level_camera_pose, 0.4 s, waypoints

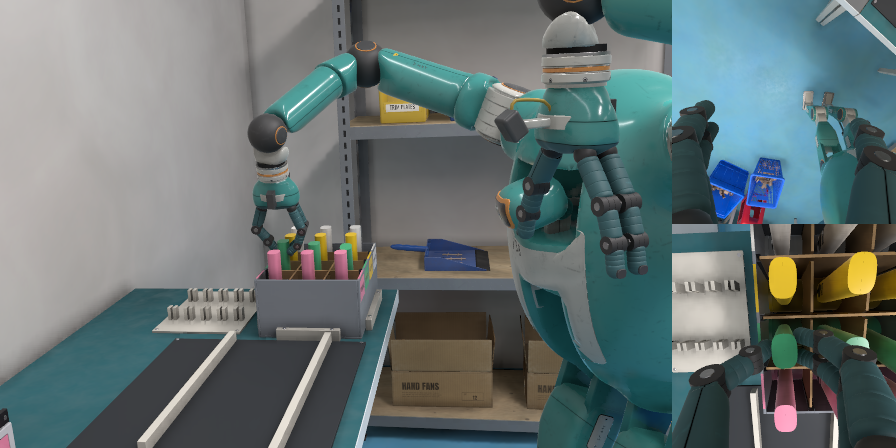R -124 351 1345, 4 97 23, 99 0 -15, 17, tips 0 -17 145, 12 17 147, -12 17 146. L 217 181 655, 0 100 0, -34 0 94, 126, tips 0 75 145, 12 -74 147, -12 -74 147. Base. Camera 497, -1 23 97, 100 5 0
R469588586504597523599500485017t500500500i500500500m500500500 L554545414500600500466500594126t500500500i500500500m500500500 B500500500

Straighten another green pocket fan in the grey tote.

R469587585504596526599500483002t500508497i500493498m500496499
